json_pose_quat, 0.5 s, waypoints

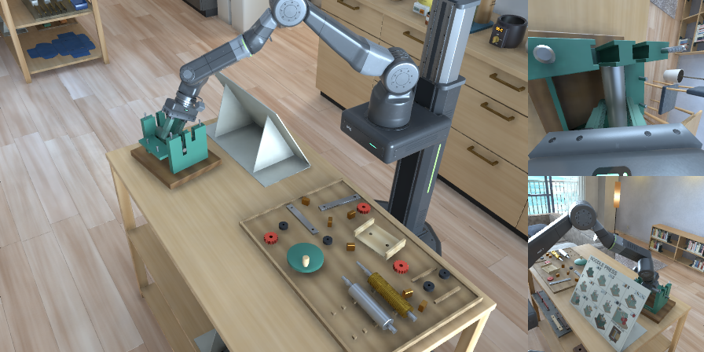R 752 -305 103, 55 10 -83, 82 13 56, 36. Base. Camera 1235 1061 1073, -41 -66 -63, -85 53 0
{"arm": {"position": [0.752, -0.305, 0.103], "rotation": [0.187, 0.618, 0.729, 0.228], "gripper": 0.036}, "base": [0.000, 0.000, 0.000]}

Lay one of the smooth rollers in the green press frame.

{"arm": {"position": [0.751, -0.305, 0.094], "rotation": [0.189, 0.620, 0.726, 0.228], "gripper": 0.022}}
